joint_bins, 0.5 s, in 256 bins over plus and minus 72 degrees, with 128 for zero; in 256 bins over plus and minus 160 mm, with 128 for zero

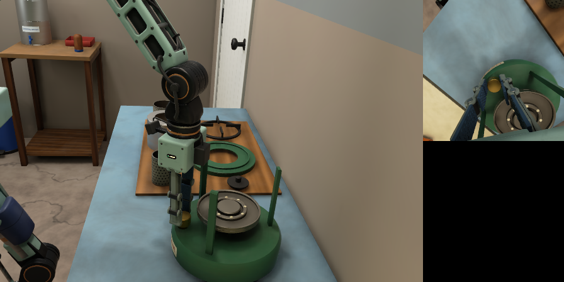R joints 8 46 -13 95 14 40 0, 534 -157 94, 0 0 -100, 47 88 0, 30. Torso joints 397. Base. Camera 497 -784 568, 13 89 -44, 99 -11 7

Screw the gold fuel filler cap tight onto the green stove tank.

122 129 120 128 137 129 157 41 128 128 128 128
